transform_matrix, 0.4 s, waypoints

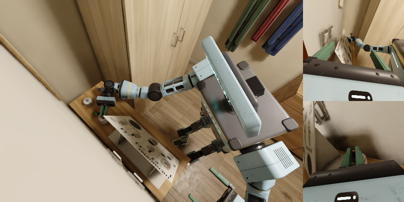R 698 -244 94, 35 93 -1, 93 -35 -2, 13. L 362 235 337, 44 -89 -7, -90 -44 4, 110. Base. Camera 568 166 921, -19 -45 -87, -95 30 6
right matrix: 0.024 0.935 0.355 0.698 0.000 -0.355 0.935 -0.244 1.000 -0.022 -0.008 0.094; gripper: 0.013
left matrix: 0.067 -0.895 0.441 0.362 -0.045 -0.444 -0.895 0.235 0.997 0.040 -0.070 0.337; gripper: 0.110
base: 0.000 0.000 0.000

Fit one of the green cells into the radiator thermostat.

right matrix: 0.025 0.935 0.355 0.698 0.001 -0.355 0.935 -0.244 1.000 -0.023 -0.010 0.091; gripper: 0.023
